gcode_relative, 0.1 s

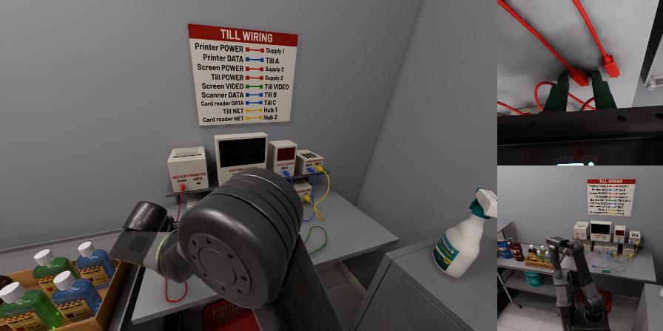R -133 598 936, 21 45 -87, -90 43 0, 29. Base. Head 60 24. Camera -125 82 1426, 46 79 -41, 86 -51 0

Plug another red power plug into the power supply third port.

G91 G1 X-0.5 Y-0.7 Z0.0 A-0.1 B-0.1 C0.0 S19.2
